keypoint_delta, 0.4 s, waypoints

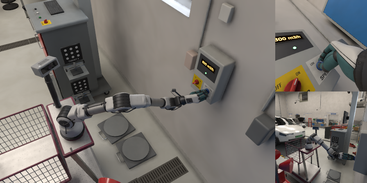R 444 1026 1028, 84 -11 53, 41 -51 -76, 4, tips 15 36 122, 19 55 124, 4 56 124, -13 57 122. Camera 2196, 0 71 71, 100 0 0

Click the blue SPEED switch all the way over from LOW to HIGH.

R499501501504489492503505495t504527487i501481492m501490496r501493497
